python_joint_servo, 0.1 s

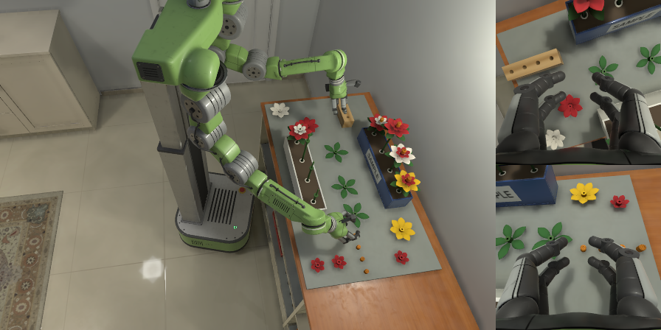R joints 28 -4 49 44 61 -72 53, 639 -327 100, 68 29 -67, 34 -94 -6, 30, tips 18 -23 147, 18 23 147, -18 23 147, -18 -23 147. L joints -2 -23 87 47 36 -110 125, 566 183 215, 34 -1 -94, -4 -100 -1, 40, tips 18 28 147, 18 -28 147, -18 -28 147, -18 28 147. Torso joints 830. Base. Camera 301 -872 1314, -7 53 -85, 99 16 2
right.servo_j([0.481, -0.074, 0.848, 0.773, 1.062, -1.249, 0.917])
right.gripper.move(0.030)
right.move_thumb(0.018, -0.023, 0.147)
right.move_index(0.018, 0.023, 0.147)
right.move_middle(-0.018, 0.023, 0.147)
right.move_ring(-0.018, -0.023, 0.147)
left.servo_j([-0.030, -0.408, 1.513, 0.826, 0.620, -1.922, 2.183])
left.gripper.move(0.040)
left.move_thumb(0.018, 0.028, 0.147)
left.move_index(0.018, -0.028, 0.147)
left.move_middle(-0.018, -0.028, 0.147)
left.move_ring(-0.018, 0.028, 0.147)
torso.move(0.830)
base.move(0.000, 0.000, 0.000)

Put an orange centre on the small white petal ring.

right.servo_j([0.369, 0.017, 0.818, 0.685, 0.796, -1.123, 1.116])
right.move_thumb(0.018, -0.022, 0.147)
right.move_middle(-0.018, 0.024, 0.147)
right.move_ring(-0.018, -0.024, 0.147)
left.servo_j([-0.029, -0.409, 1.513, 0.827, 0.621, -1.923, 2.182])
left.gripper.move(0.039)
left.move_ring(-0.018, 0.028, 0.146)
